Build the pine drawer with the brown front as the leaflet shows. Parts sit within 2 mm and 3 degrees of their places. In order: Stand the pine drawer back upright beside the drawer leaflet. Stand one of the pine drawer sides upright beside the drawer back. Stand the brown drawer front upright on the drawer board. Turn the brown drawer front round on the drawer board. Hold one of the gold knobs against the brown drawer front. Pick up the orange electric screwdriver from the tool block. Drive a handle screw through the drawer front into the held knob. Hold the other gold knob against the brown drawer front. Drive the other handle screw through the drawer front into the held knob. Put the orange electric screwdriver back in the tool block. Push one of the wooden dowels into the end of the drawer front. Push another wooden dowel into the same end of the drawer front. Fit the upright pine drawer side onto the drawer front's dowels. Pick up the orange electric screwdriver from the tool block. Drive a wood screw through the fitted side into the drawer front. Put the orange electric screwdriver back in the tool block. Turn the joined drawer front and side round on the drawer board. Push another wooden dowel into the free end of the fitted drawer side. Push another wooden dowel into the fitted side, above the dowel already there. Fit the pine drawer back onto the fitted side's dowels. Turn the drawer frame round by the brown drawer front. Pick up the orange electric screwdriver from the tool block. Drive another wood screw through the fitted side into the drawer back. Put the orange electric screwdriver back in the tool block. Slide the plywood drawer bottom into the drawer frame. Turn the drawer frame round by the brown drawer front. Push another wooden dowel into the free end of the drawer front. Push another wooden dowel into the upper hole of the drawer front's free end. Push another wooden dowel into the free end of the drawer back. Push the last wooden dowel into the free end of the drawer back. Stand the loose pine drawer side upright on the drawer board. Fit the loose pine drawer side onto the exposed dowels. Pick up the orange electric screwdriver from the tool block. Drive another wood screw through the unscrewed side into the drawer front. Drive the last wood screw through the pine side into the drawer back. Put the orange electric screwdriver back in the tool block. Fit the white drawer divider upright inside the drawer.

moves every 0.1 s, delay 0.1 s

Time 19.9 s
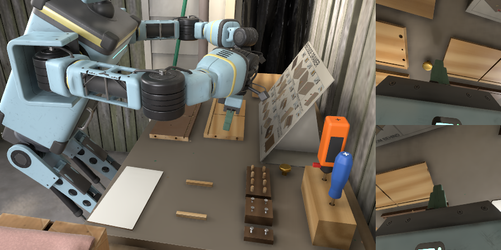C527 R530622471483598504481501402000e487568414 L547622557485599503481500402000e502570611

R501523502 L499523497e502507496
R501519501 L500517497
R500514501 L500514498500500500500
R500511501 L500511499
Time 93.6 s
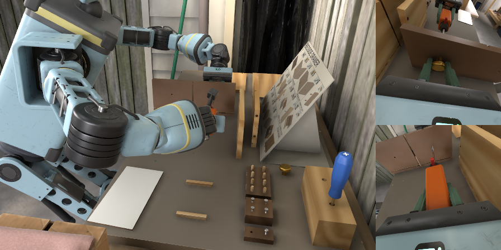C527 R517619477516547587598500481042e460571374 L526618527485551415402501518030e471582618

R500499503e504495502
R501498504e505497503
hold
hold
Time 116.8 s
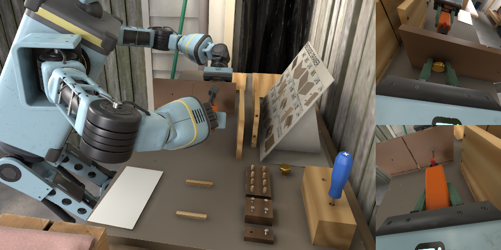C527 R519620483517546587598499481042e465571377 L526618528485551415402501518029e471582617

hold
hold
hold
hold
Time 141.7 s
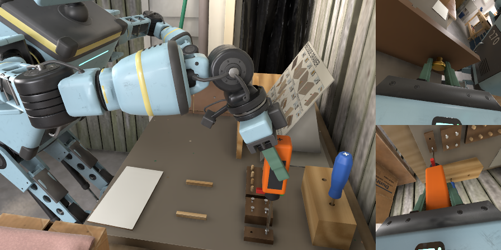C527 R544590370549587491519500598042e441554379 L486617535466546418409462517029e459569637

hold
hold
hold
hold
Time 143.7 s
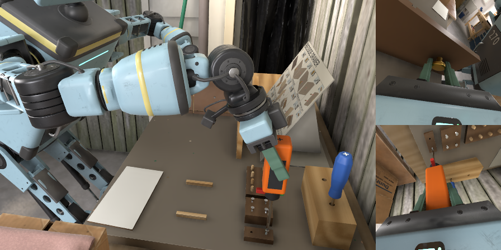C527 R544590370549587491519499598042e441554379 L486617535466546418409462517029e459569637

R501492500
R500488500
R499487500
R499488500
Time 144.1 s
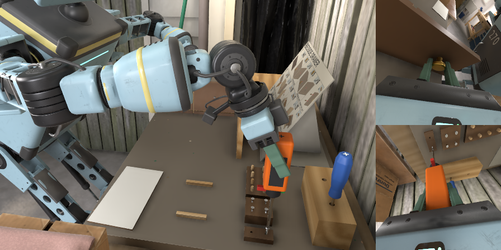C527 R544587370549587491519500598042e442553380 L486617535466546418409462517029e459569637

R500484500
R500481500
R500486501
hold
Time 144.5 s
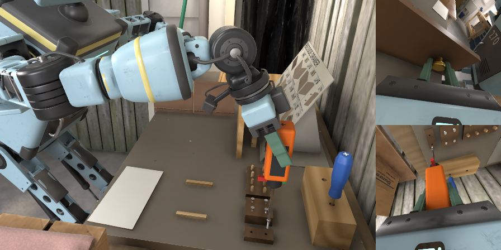C527 R544581370549587491519499598042e442550381 L486617535466546418409462517029e459569637

hold
hold
R499499500
R497496500
R488480502e489488494
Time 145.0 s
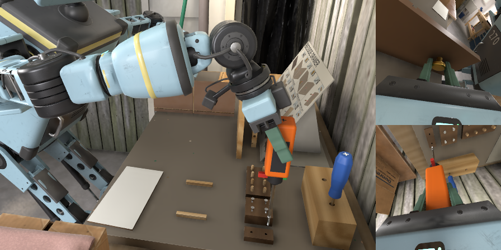C527 R544580370549587491519500598042e443550381 L486617535466546418409462517029e459569637

R478462504e483480491
R470456511503502501500e479481490
R467465518507505502500e481484490
R468481528512508503500 L500500500
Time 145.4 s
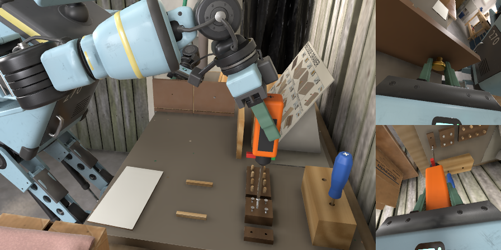C527 R536568372548587492520498598042e436544378 L486617535466546418409462517029e459569637

R469499535517510505500
R473514538519512506500
R477521538520512506500
R479525539520512506500
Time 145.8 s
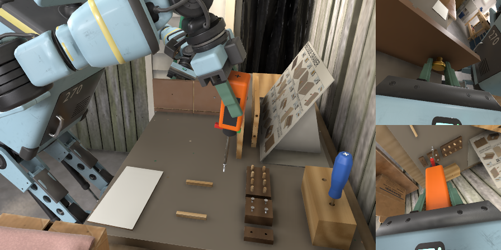C527 R523565386543590505534479591042e429544373 L486617535466546418409462517029e459569637

R479525539520512505500e488513489
R480525539519513505500e486514489
R480524539520513506500e489514491
R480524539520512507500e490515492
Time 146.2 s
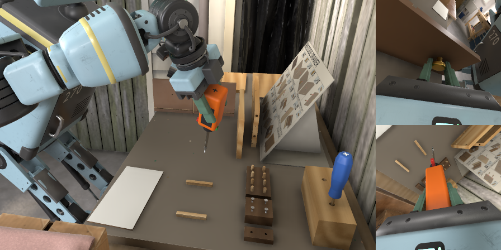C527 R514575402539589522552459575042e424550368 L486617535466546418409462517029e459569637

R479525538519512508500e489516492
R479525539519512508500e489514493
R478525540519511510500
R478524539518510511500
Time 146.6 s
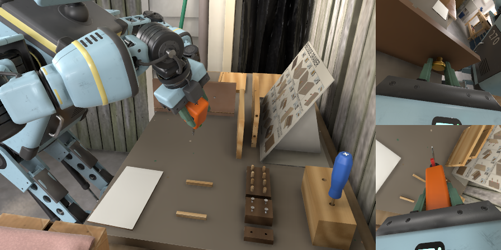C527 R506586419536584540569447550042e419556365 L486617535466546418409462517029e459569637

R479523539517510512500
R479523538517510513500
R478523538517509514500
R478523537516509515500e501512500
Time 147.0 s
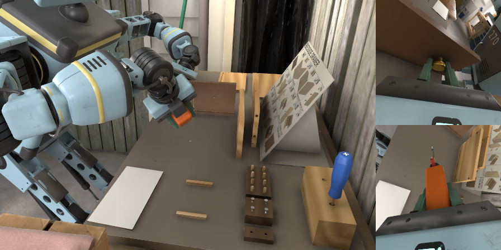C527 R497596436529578556584451525042e417562364 L486617535466546418409462517029e459569637

R479523537515508515500e503511501
R479522538516508515500e504514502
R479522537516508515500e505517503
R479521537516508515500e505517503
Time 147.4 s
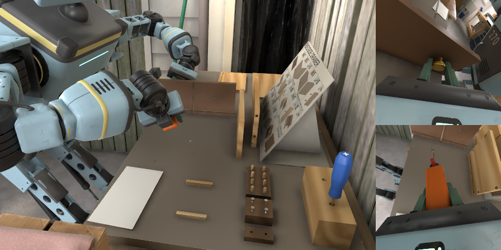C527 R488606452521568570595468504042e418567364 L486617535466546418409462517029e459569637

R479521537516508515500
R481520536515508515500
R483519536514507513500
R490512533509504508500
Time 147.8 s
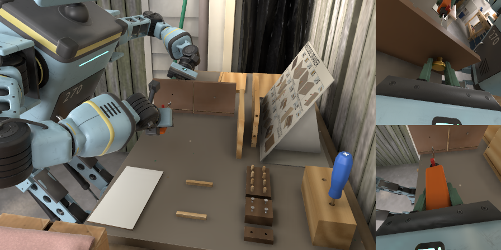C527 R479615468516555582599491486042e421575366 L486617535466546418409462517029e459569637

R497504526504502504500
R501500515
hold
hold
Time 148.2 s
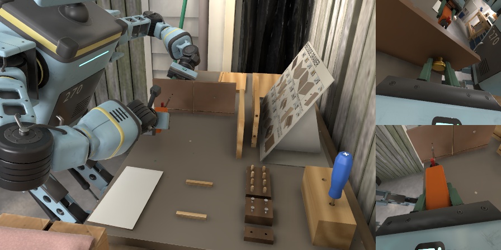C527 R477619479515549586598501482042e427579369 L486617535466546418409462517029e459569637

hold
hold
hold
hold
R500498503501500499500
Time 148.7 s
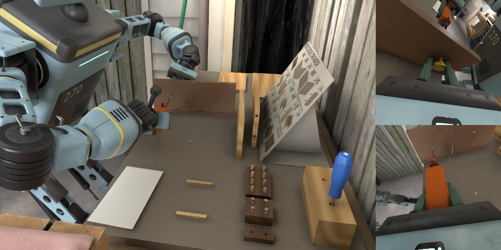C527 R477619479516549586598500482042e427579369 L486617535466546418409462517029e459569637

R501497506502500499500
R501497508
R502498507502500500500
R501499505
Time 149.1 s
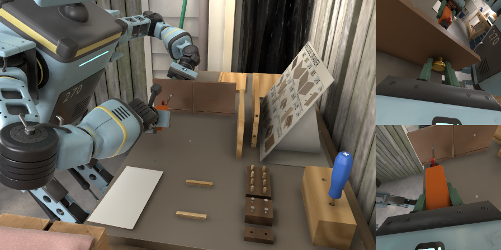C527 R478618482516548586598500482042e429579370 L486617535466546418409462517029e459569637

R501500503
hold
hold
hold
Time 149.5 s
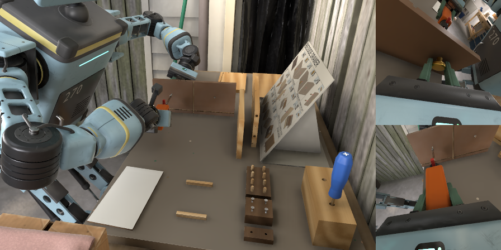C527 R478618483516547587598500482042e430580371 L486617535466546418409462517029e459569637

hold
R500500498
hold
hold
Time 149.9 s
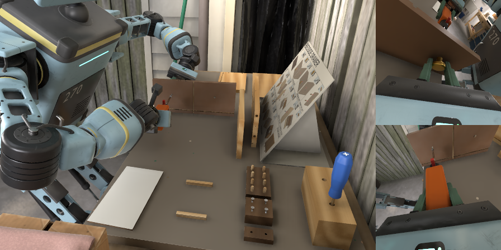C527 R478618483516547587598500482042e430580371 L486617535466546418409462517029e459569637

hold
R500499502
R500499503500501499500
R500500503
R500500502
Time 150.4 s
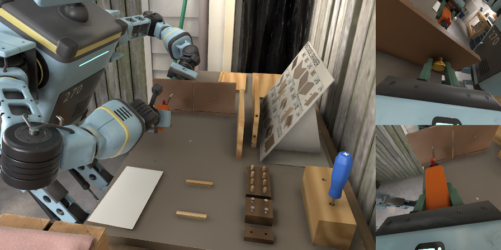C527 R479618483517547587598499481042e430579371 L486617535466546418409462517029e459569637

R500500502
R500500503e504497503
R500500503e504497503
R501500503e503499502
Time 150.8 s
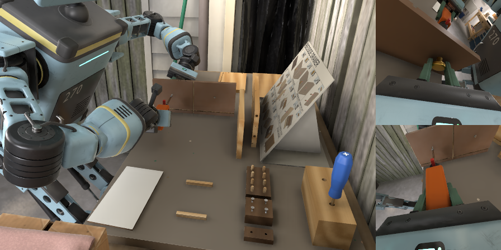C527 R478619484517547586598499481042e431578372 L486617535466546418409462517029e459569637

R500500504e504500503
R500499504
R500498504
hold
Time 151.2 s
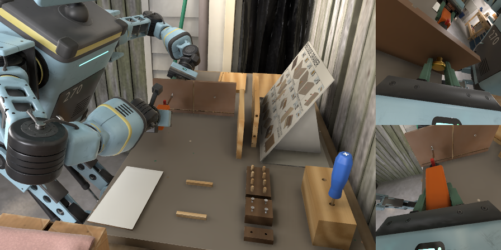C527 R479619485517548586598499481042e432578372 L486617535466546418409462517029e458569637

hold
hold
hold
hold
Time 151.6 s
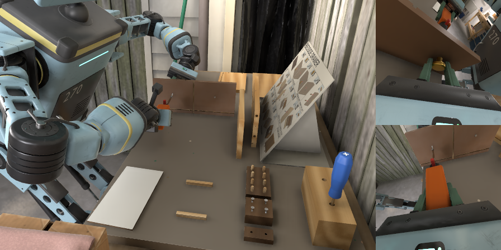C527 R479619485517548586598499481042e433578372 L486617535466546418409462516029e458569637

hold
hold
hold
hold
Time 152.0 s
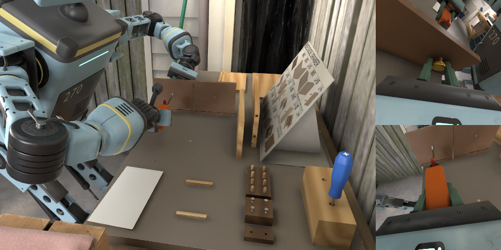C527 R479619485517548586598499481042e433578372 L486617535466546418409462516029e458569637

hold
hold
hold
hold
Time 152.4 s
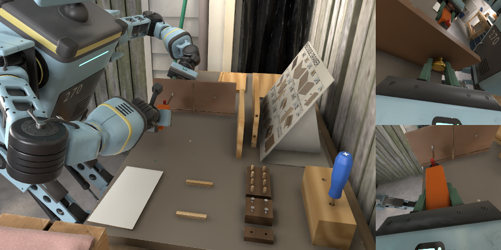C527 R479619485517548586598499481042e433578372 L486617535466546418409462516029e458569637

hold
hold
hold
hold
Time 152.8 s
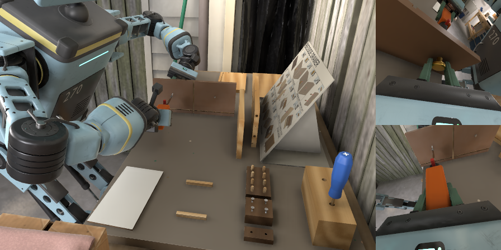C527 R479619485517548586598499481042e433578372 L486617535466546418409462516029e458569637

hold
hold
hold
hold
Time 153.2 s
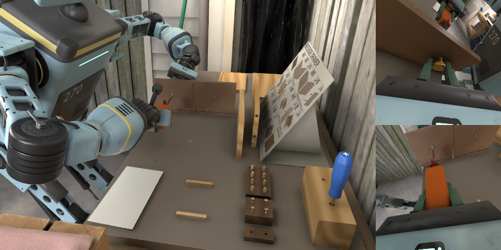C527 R479619485517548586598499481042e433578372 L486617535466546418409462516029e458569637

hold
hold
hold
hold
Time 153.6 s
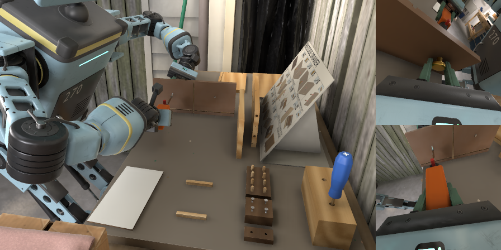C527 R479619485517548586598499481042e433577372 L486617535466546418409462516029e458569637

hold
hold
R500498502
R500497500
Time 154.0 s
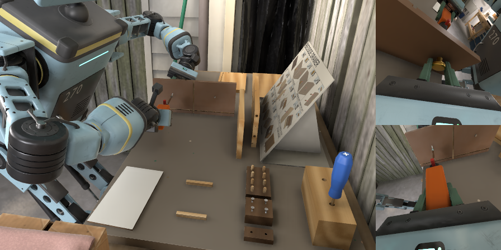C527 R479619485517548586598499481042e433577372 L486617535466546418409462516029e458569637

R500498499
R499498498
R499499497
R499499497
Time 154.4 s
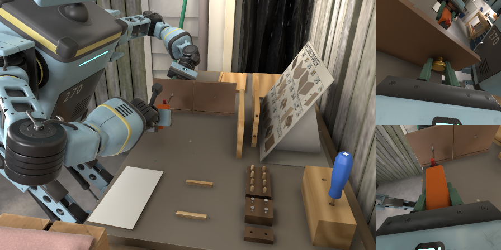C527 R479619485517547586598499481042e432578372 L486617535466546418409462516029e459569637

R499499496
R500498496
R500499498
hold
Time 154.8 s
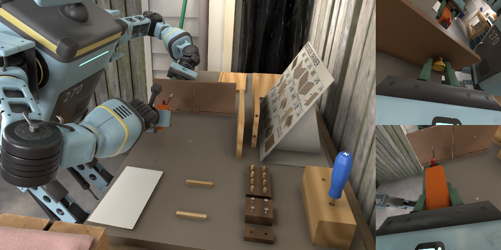C527 R478618483517547586598499481042e430578371 L486617535466546418409462517029e459569637

hold
hold
R499498499
hold
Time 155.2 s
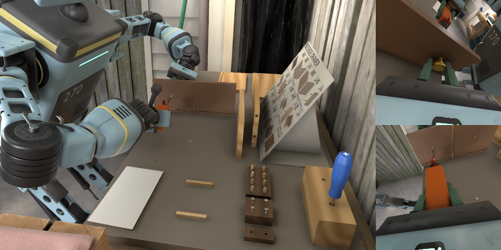C527 R478618483517547586598499481042e430578371 L486617535466546418409462517029e459569637

R499497498
R498498499
hold
R499499500
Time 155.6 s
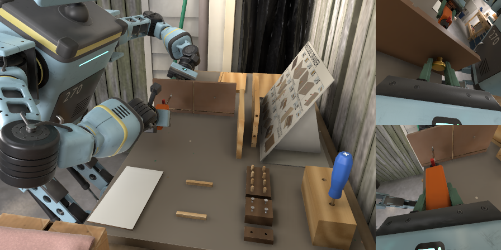C527 R478618482517547586598499481042e429578370 L486617535466546418409462517029e459569637

hold
hold
hold
hold
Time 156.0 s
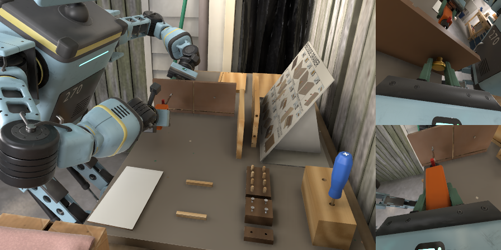C527 R478618482517547586598499481042e429578370 L486617535466546418409462517029e459569637

hold
R501500501
R502501501
R501501501
hold
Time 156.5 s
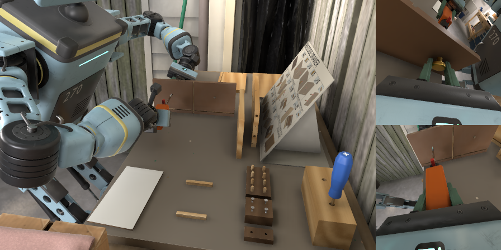C527 R478618483517547586598499481042e430578371 L486617535466546418409462517029e459569637

hold
hold
R500500501501499501500
R500500502
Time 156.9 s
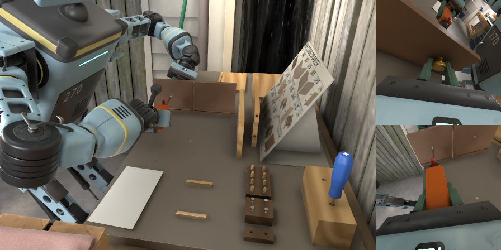C527 R478618483517547586598499481042e430578371 L486617535466546418409462517029e459569637

R500500503500500500500
R500500503
R500501503
hold
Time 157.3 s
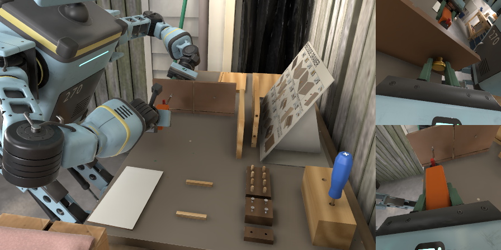C527 R478619484516547587598500482042e431579372 L486617535466546418409462517029e459569637

R501500502
R501500503
R500499504
R500498503
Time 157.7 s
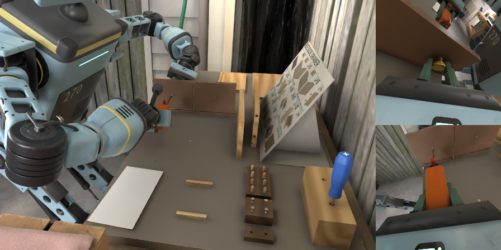C527 R479619485516547587598500481042e432579372 L486617535466546418409462517029e459569637

R500499502
hold
hold
hold
